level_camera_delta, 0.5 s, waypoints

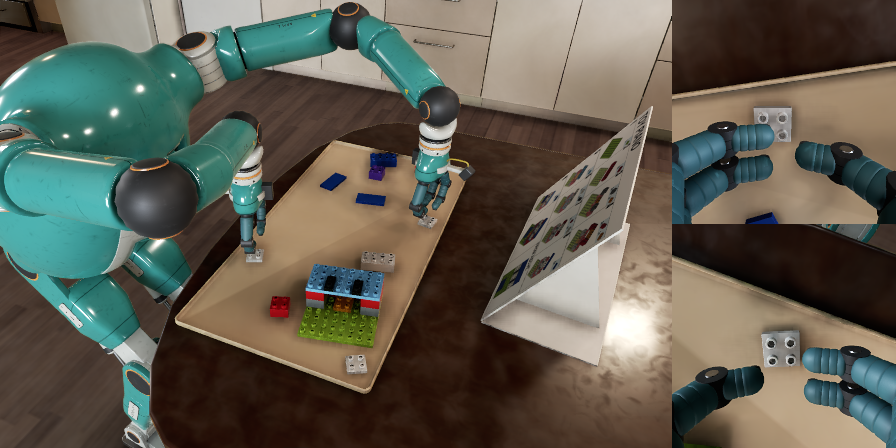R -159 679 814, 1 100 -1, 1 1 100, 24, tips 0 -22 129, 12 20 131, -12 20 131. L 187 679 912, 0 100 0, -58 0 -82, 13, tips 0 16 130, 12 -14 131, -12 -14 131. Base. Camera 722, 0 62 79, 100 0 0

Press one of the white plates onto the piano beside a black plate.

R500500500500500500501t500500500i500500499m500500500 L505501508500495500501t500500499i500500500m500500500 B500500500
